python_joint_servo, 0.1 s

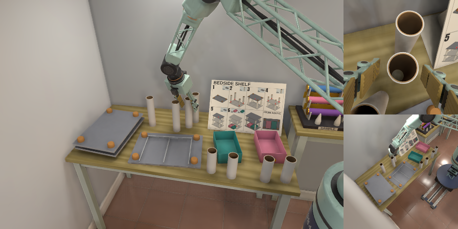R joints 41 59 86 -44 36 109, 636 -713 151, -18 -38 -91, -91 42 1, 86. Torso joints 218. Base. Camera 418 496 876, 22 -82 -54, -97 -23 -5
arm.servo_j([0.720, 1.036, 1.498, -0.760, 0.627, 1.910])
arm.gripper.move(0.086)
torso.move(0.218)
base.move(0.000, 0.000, 0.000)

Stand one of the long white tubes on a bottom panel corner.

arm.servo_j([0.723, 1.046, 1.499, -0.782, 0.612, 1.930])
